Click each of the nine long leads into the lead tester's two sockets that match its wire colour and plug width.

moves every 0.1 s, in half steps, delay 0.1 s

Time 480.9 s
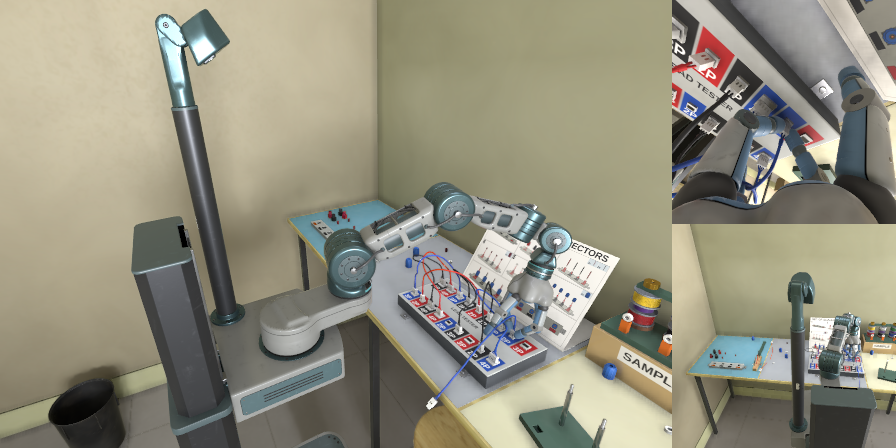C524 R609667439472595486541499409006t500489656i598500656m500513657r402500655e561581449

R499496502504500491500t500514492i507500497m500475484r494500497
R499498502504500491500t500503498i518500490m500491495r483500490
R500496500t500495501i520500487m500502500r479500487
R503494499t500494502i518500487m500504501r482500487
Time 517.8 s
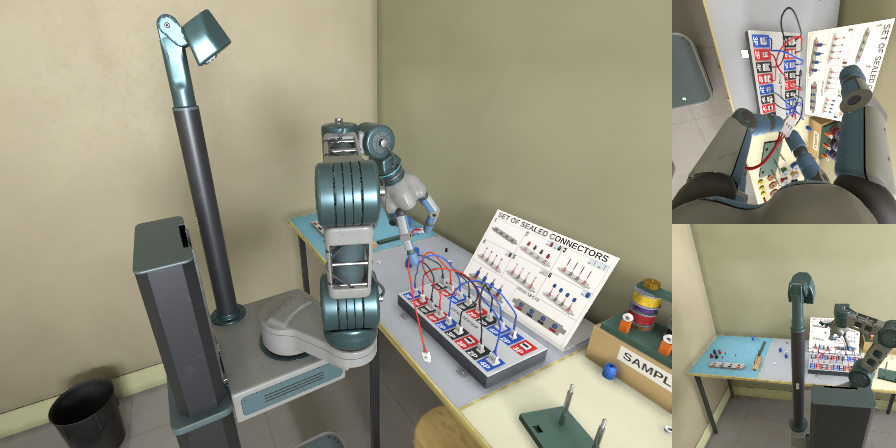C524 R550595444543589514581469449010t500487656i599500655m500516657r402500656e498545377

R583494399499546521500
R583494399500546517500
R579496399501544515500
R577496403503542514500
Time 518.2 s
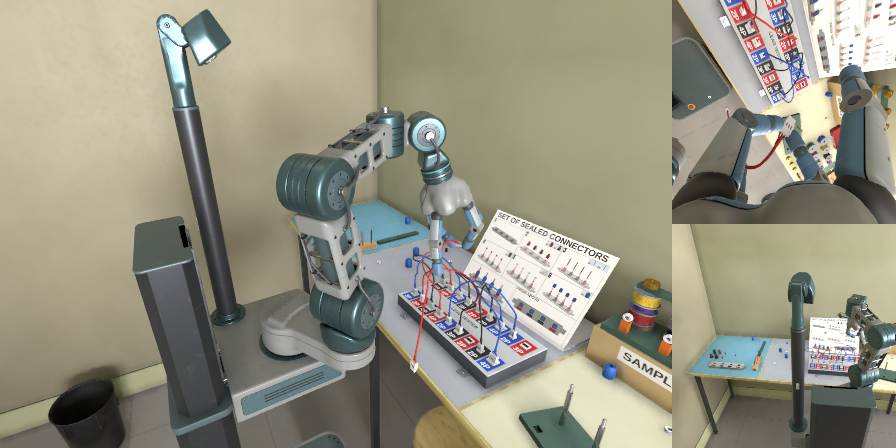C524 R566594422532595501564480426010t500487656i599500655m500516657r402500656e489543386

R570496411505538510500
R560498422504534506500
R547498439504526501500
R536498456503520499500
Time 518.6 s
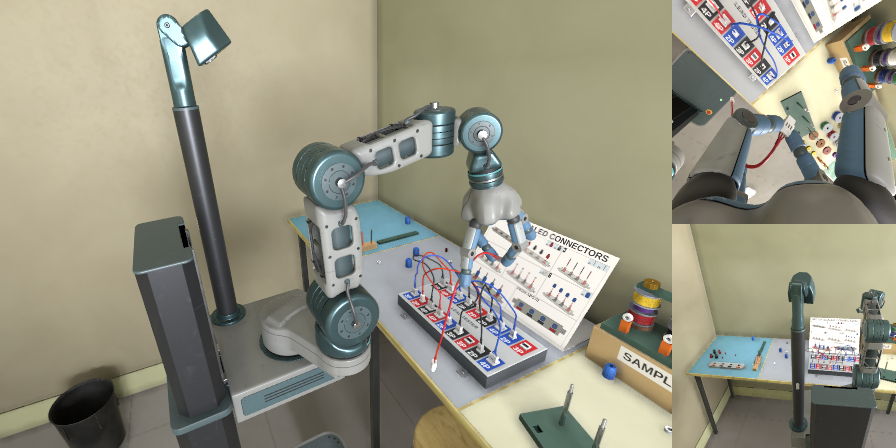C524 R579593405525597497544486411010t500487656i599500655m500516657r402500656e495542392

R523498472501514498500
R511500487
hold
hold
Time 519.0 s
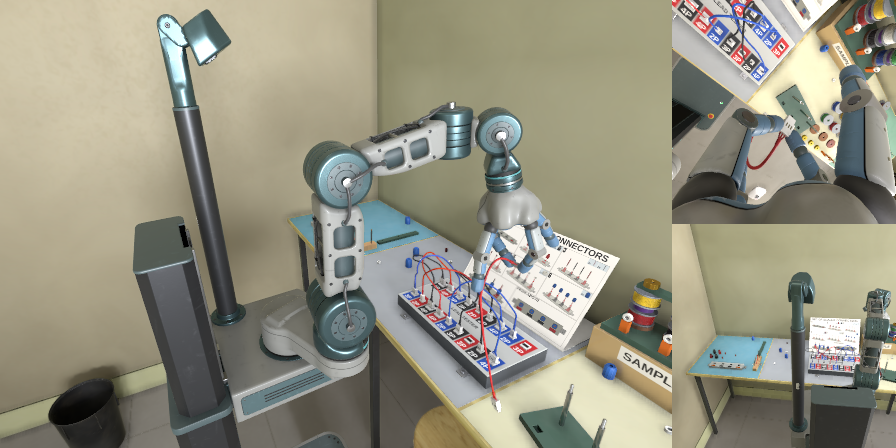C524 R582593401525597496539486409010t500487656i599500655m500516657r402500656e497542392

hold
R499500502
hold
R499500502
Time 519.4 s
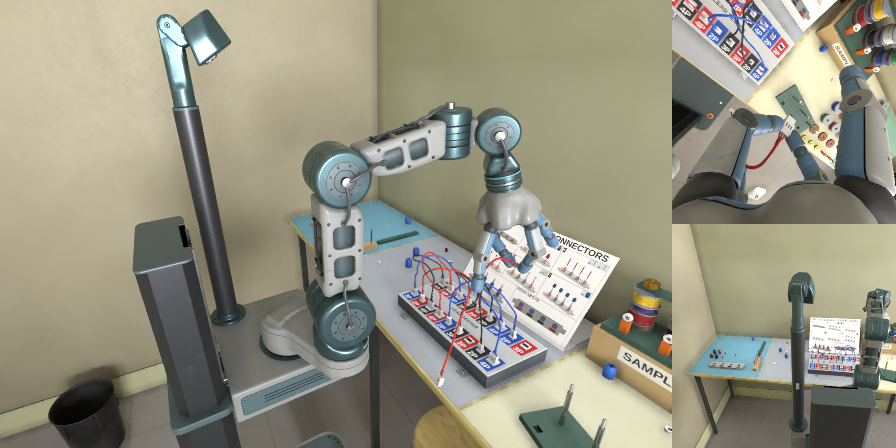C524 R582593401526597496539486409010t500487656i599500655m500516657r402500656e497542392

hold
R499500502
hold
hold
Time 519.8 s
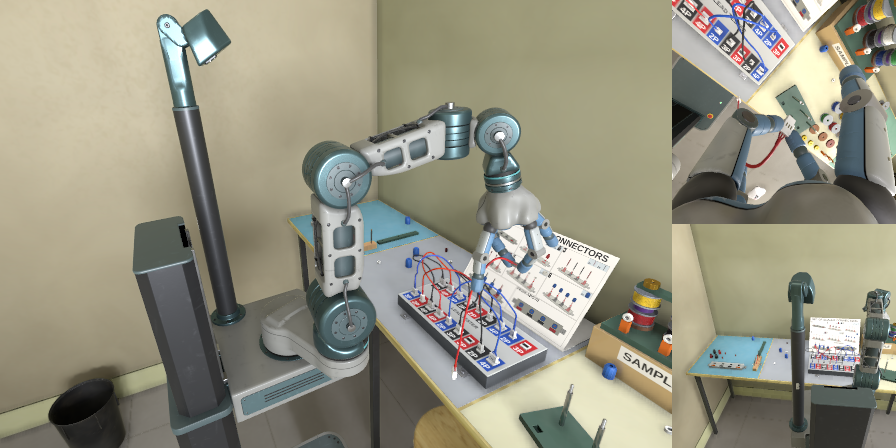C524 R582593402526597496539486409010t500487656i599500655m500516657r402500656e497542392

hold
hold
hold
hold
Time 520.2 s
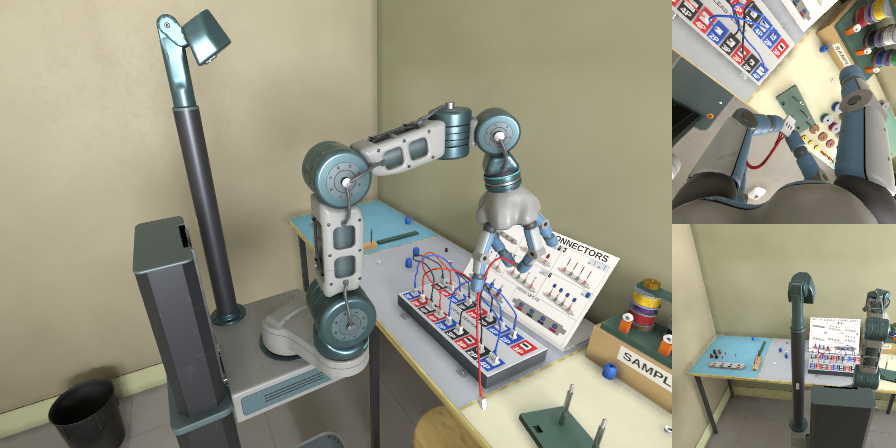C524 R582593402526597496539486409010t500487656i599500655m500516657r402500656e497542392

hold
hold
hold
hold
